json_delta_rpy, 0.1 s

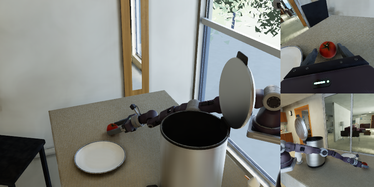R 873 19 777, 88 9 -47, 10 -100 0, 82. Camera 126 1208 1703, 39 -80 -45, -90 -43 -2

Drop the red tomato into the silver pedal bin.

{}
